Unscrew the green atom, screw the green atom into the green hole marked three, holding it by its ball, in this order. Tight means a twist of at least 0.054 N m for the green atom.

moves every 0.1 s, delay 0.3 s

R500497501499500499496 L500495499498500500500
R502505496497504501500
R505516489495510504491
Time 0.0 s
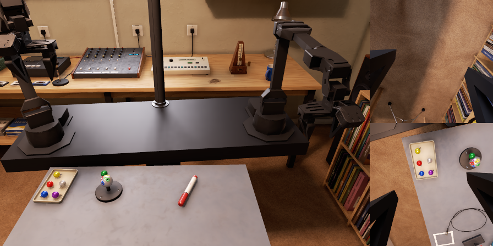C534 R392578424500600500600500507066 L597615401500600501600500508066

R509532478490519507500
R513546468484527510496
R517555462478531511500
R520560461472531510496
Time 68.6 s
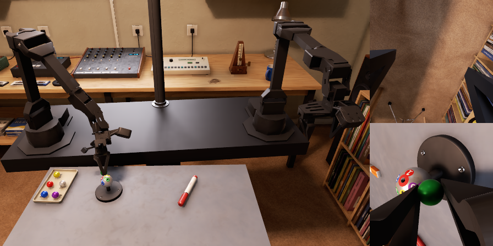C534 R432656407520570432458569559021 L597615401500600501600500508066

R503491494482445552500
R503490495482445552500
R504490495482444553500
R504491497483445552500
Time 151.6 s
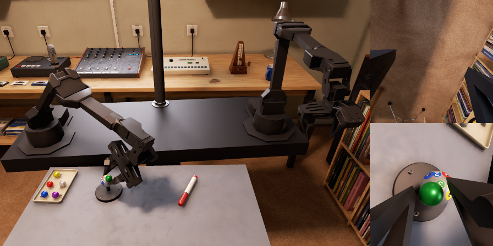C534 R436650398433573512447442562031 L597615401500600501600500508066

R502488498547446489500
R502488498534461491500
R502488498518478494500
hold
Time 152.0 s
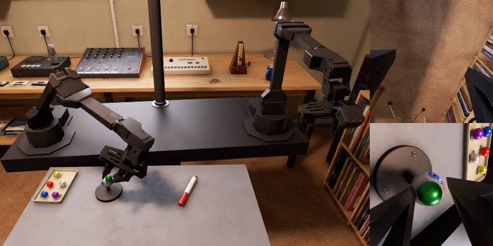C534 R436650398433573512426435479031 L597615401500600501600500508066

hold
R500491498499500498500
R499492499500501498495
R499493499
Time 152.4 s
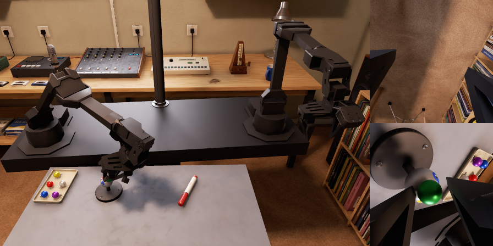C534 R436650398433573512437452438031 L597615401500600501600500508066

R499493499500501498495
R499493499499500498500
R499492498499500498495
hold
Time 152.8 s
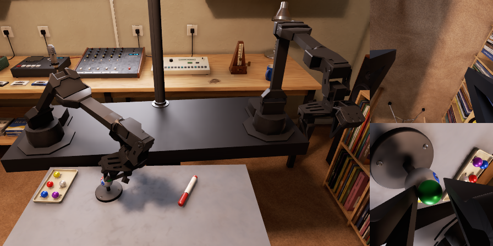C534 R436650398433573512437453438026 L597615401500600501600500508066

R499492498496503499495
R500491498483518501504
R500490498467535504500
R500490498455548506500
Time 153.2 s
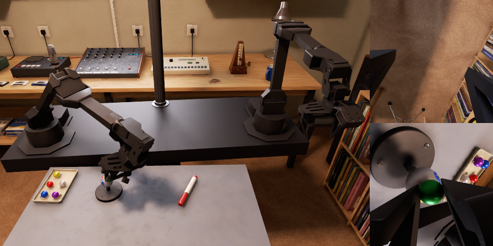C534 R436650399433573513437454437021 L597615401500600501600500508066

R500490498450554507500
R500490498448556508500
R501490498447557508500
R500489497447557508500
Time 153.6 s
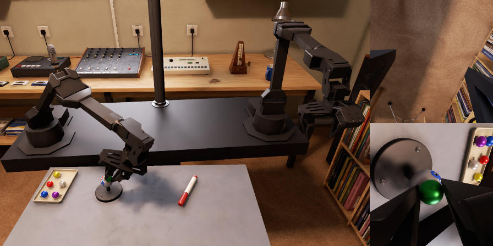C534 R436650399433573513427438472021 L597615401500600501600500508066

R500489497448557508500
R500489497448556508500
R500489498448556508500
R500489498448557508500
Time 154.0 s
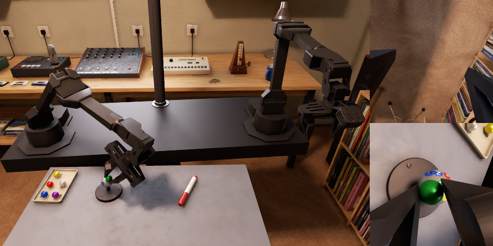C534 R436651399433573513448442562021 L597615401500600501600500508066

R500489498448557508500
R500489498448557508500
R500489499448557508500
R500489499448557508500
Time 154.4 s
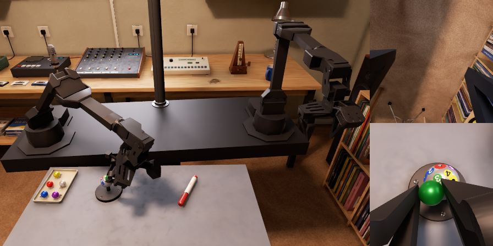C534 R436651399433573512498481598021 L597615401500600501600500508066

R501489499448557508500
R501489499448557508500
R501489499448556508500
R501489499448556508500
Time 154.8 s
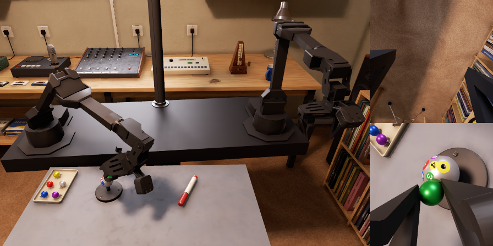C534 R436651398433573512560543567021 L597615401500600501600500508066

R501489499448556508500
R501489499448557508500
R501489499448557508500
R501489499448557508500
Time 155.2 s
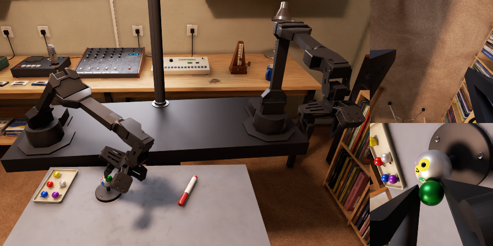C534 R436651398433573512573568489021 L597615401500600501600500508066

R501489499448557508500
R501489499448557508500
R501489499450555507500
R501489499459544505500
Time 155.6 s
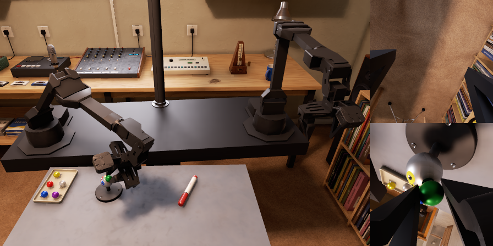C534 R436651399433573512535546418021 L597615401500600501600500508066

R501489499470531503510
R501489499483518501500
hold
hold
